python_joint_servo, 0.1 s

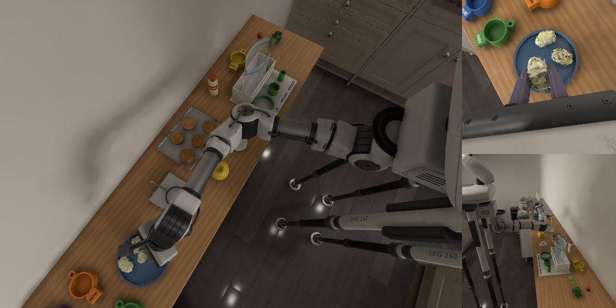R joints -1 79 -74 91 -119 72 29, 696 512 1026, 29 54 -79, 88 -48 0, 28. Torso joints 687. Base. Camera 527 347 1700, 10 -30 -95, -91 -41 3
arm.servo_j([-0.025, 1.386, -1.295, 1.595, -2.069, 1.258, 0.500])
arm.gripper.move(0.028)
torso.move(0.687)
base.move(0.000, 0.000, 0.000)

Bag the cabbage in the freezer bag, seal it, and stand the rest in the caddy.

arm.servo_j([0.083, 1.420, -1.269, 1.728, -2.023, 1.378, 0.592])
arm.gripper.move(0.026)
